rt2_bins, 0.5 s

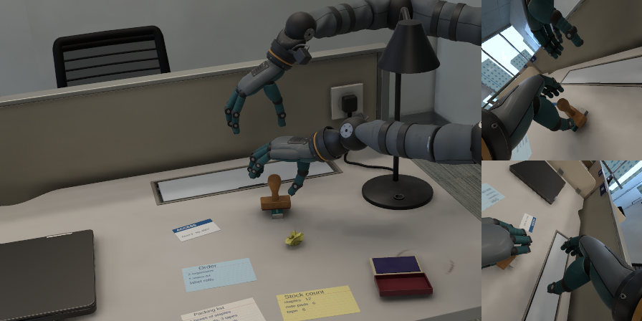R 597 -319 159, -3 -4 -100, 99 -11 -2, 83, tips 15 -3 125, 21 96 125, 4 96 125, -12 96 122, -28 97 106. L 592 -215 75, 31 -28 -91, -67 61 -42, 64, tips 15 -7 125, 21 -87 125, 4 -85 125, -12 -88 122, -27 -87 109. Camera 926 1029 726, -19 -89 -42, -97 24 -7

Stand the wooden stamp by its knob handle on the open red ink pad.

0 128 128 128 128 128 128 32 128 128 128 128 128 128 128 128 128 128 128 128 128 128 128 128 128 128 128 128 128 136 128 123 128 128 134 128 128 132 128 128 133 128 128 130 128
